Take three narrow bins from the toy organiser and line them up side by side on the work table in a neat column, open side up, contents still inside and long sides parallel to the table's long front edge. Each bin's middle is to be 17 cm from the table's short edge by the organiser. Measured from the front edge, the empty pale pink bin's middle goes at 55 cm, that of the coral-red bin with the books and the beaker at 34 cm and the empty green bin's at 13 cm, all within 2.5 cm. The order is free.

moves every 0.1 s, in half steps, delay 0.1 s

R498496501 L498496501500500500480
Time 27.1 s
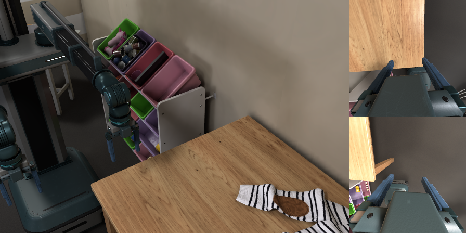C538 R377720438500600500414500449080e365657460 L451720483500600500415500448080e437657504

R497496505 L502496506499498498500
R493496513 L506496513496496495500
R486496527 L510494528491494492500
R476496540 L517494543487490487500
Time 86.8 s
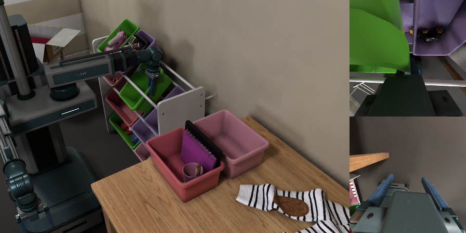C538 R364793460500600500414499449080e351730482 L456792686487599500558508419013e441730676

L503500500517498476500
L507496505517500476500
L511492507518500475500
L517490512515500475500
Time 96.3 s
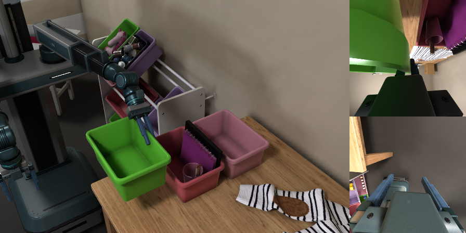C538 R364742460500600500414500449080e351680482 L474718494535561429585510551013e433680556

R500542500e500542500 L498542501e503542497
R500552500e502546499 L498550501e505546496
R498556501e500546500 L498556501e505546493
R500554503e500544500 L498550501e503544497
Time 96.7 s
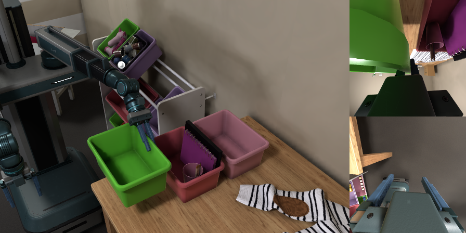C538 R364751460500600500414500449080e351689482 L474727494535562430585510551013e434689556

R498554501e500544500 L498548501e502544499
R498556501e500544500 L498548501e502544499
R498554501e500544500 L498546501e502544499
R498554501e500544500 L498546501e502544499
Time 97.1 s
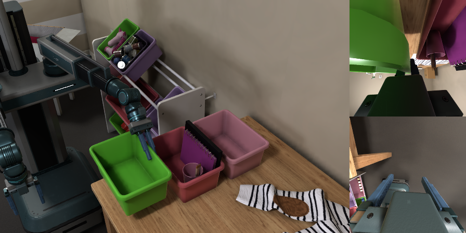C538 R364761460500600500414500449080e351699482 L474738494535563431585510552013e434699556

R498554501e500544500 L498546501e501544502
R498554501e500544500 L498546501e503544500
R498554501e500544500 L500546503e503544500
R500552503e500544500 L500544503e501544502
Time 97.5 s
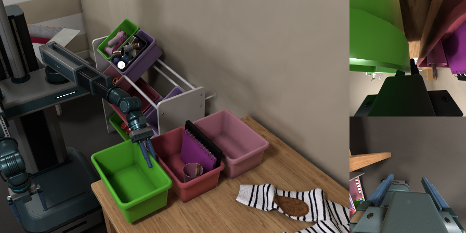C538 R364771460500600500414500449080e351709482 L474748494535563430585510552013e434709556

R500544503e500544500 L498536501e500544503
R498530501e500534500 L498524501e498534504
R500512500 Le501514502
R500500500 L497504503
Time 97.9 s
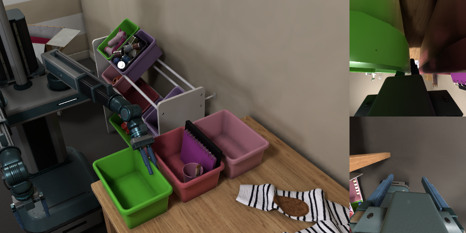C538 R364779460500600500414500449080e351716482 L474754494536560429585510552013e434716556

hold
hold
hold
L497504503503500500511
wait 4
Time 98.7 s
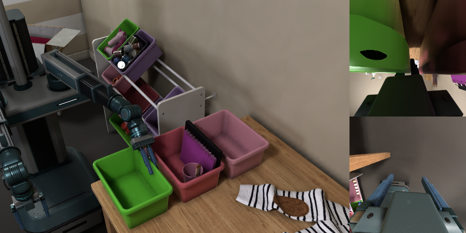C538 R364779460500600500414500449080e351716482 L474754494536560429585510552013e434716556

hold
hold
hold
R498492501 L500490500
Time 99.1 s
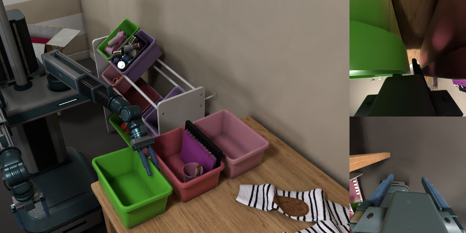C538 R364779460500600500414500449080e351716482 L474755494535562430585510552024e434716556

R498480501e500484500 L500478500e500484500
R500464500e500468500 L498462501e501468502
R500450500e500458500 L498446501e498458504
R498440501e500454500 L498438501e499454506
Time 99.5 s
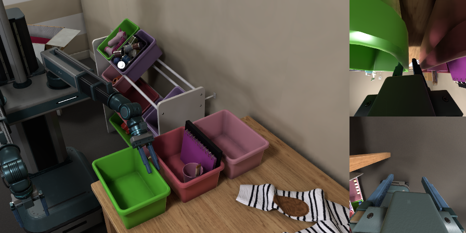C538 R364773460500600500414500449080e351710482 L474749494536561429585510552024e433710556

R498438501e500454500 L498438501e498454504
R498440501e500454500 L498444501e500454503
R500444503e500456500 L498450501e502456499
R500456503e500458500 L498462501e505458496
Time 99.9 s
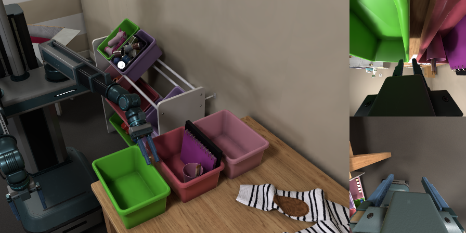C538 R364763460500600500414500449080e351700482 L474738494536560429585510552024e433700557

R498474501e500478500 L498478501e503478497
hold
hold
hold
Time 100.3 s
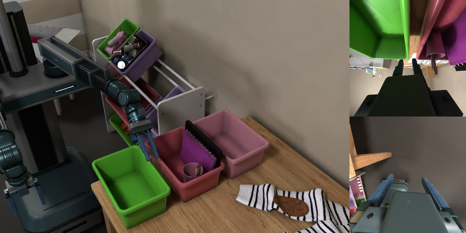C538 R364760460500600500414500449080e351697482 L474736494536561430585510552024e433697556

hold
L493496511500500500540
L486496521500500500540
L476496540500500500540
L465496559500500500540
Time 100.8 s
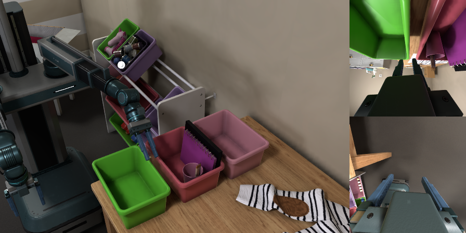C538 R364760460500600500414500449080e351697482 L472736497535561429585510552038e431697560

L455496578500500500535
L448496586
L452496580
L460498568
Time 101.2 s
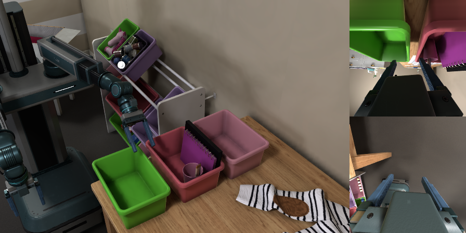C538 R364760460500600500414500449080e351697482 L462736513535561429585510552078e420697576

L472498548
L481498528
L490498513
hold
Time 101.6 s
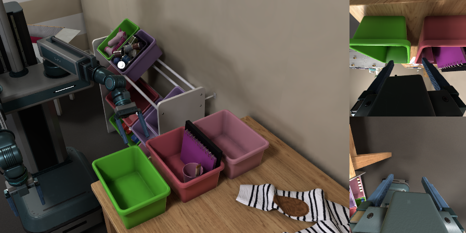C538 R364760460500600500414500449080e351697482 L457736522535561429585510552080e416697583

hold
hold
L504498492500500500460
L511498481500502500460
L520498461500502500460
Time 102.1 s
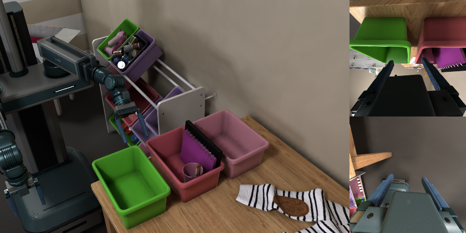C538 R364760460500600500414500449080e351697482 L457736521535562430585510552080e417697581

L529500443501502502500
L539502425501502502460
L545502415503502500500
L541502420503502500500
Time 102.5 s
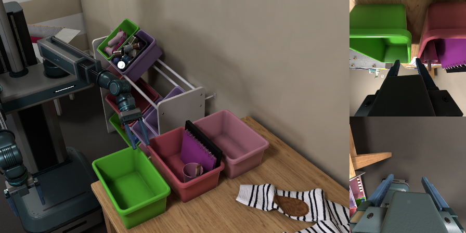C538 R364760460500600500414500449080e351697482 L465737507534563430586510550040e427697566

L534500434501504502500
L523498456
L514496473
L506496488
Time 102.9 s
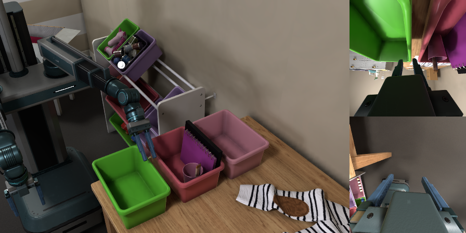C538 R364760460500600500414500449080e351697482 L471738495532564430587511549026e434697556

hold
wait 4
L500496503
hold
hold
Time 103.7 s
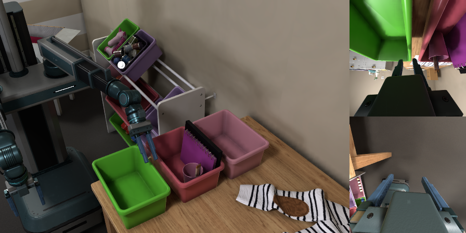C538 R364760460500600500414500449080e351697482 L472738494532564430587511549026e434697556

hold
R500502500 L500502503
R500514500e502518499 L500514503e500518500
R500530503e500532500 L498532501e502532499
R500544503e500542500 L498546501e502542496
